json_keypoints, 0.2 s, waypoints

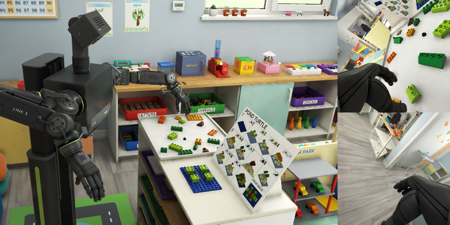R 277 -440 273, -1 0 -100, 92 -39 0, 81, tips 13 -10 103, 18 89 104, 3 90 105, -11 90 102, -24 88 86. L 342 660 73, 5 13 -99, -93 37 0, 45, tips 12 -10 105, 20 -68 106, 5 -68 105, -8 -34 56, -18 -33 50. Base. Camera 675 -1260 910, -19 90 -40, 97 23 5
{"right": {"points": [277.5, -440.3, 392.7, 230.6, -420.9, 273.0, 323.3, -460.0, 272.5], "thumb": [12.6, -10.4, 103.3], "index": [17.7, 89.0, 104.3], "middle": [3.3, 89.6, 105.3], "ring": [-10.5, 89.9, 102.2], "little": [-23.6, 87.9, 85.7]}, "left": {"points": [336.0, 644.5, 191.9, 312.0, 672.1, 73.0, 372.8, 647.9, 73.1], "thumb": [12.2, -10.2, 104.8], "index": [20.1, -68.1, 105.6], "middle": [5.5, -68.4, 105.4], "ring": [-8.2, -33.6, 55.5], "little": [-18.2, -33.0, 49.8]}, "base": [0.0, 0.0, 0.000]}

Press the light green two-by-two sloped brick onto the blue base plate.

{"right": {"points": [277.6, -440.4, 392.7, 230.6, -420.9, 273.0, 323.3, -460.0, 272.5], "thumb": [12.5, -10.3, 103.3]}, "left": {"points": [337.2, 643.6, 192.4, 313.0, 671.3, 73.5, 374.2, 646.9, 73.7], "thumb": [12.3, -10.0, 104.8], "index": [20.0, -67.9, 105.6], "middle": [5.4, -68.5, 105.5], "ring": [-8.2, -33.6, 55.6], "little": [-17.3, -32.3, 49.8]}, "base": [-0.1, 0.0, 0.000]}
